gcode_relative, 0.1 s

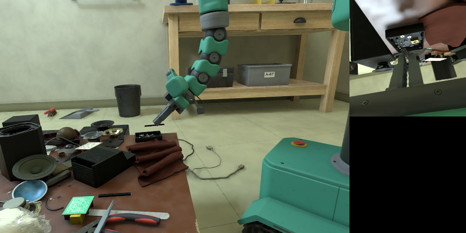R 584 221 61, 45 59 -68, -79 62 1, 5. Camera 57 726 286, 64 -72 -28, -76 -65 -3

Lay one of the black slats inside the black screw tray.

G91 G1 X5.8 Y3.7 Z-9.3 A0.5 B0.5 C0.0 S0.0
